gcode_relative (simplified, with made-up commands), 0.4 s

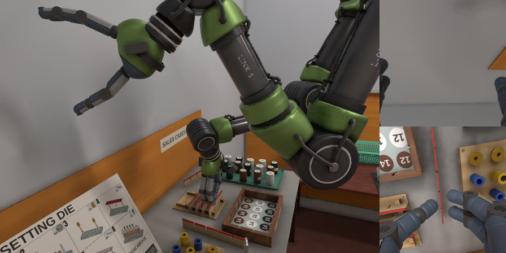R 473 91 157, 1 9 -100, 8 99 9, 11, tips 0 -15 145, 12 14 146, -12 14 146. L 556 465 603, 88 46 -13, -11 -6 -99, 126, tips 0 75 145, 12 -74 147, -12 -74 147. Base. Camera 201 748 604, 44 -86 -28, -90 -44 -6

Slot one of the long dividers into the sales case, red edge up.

T1 G91 G1 X1.2 Y2.2 Z-0.8 A0.0 B0.0 C0.0 S11.6
T2 G91 G1 X1.9 Y3.4 Z-1.9
M100 (base) 0.3 0.5 0.0
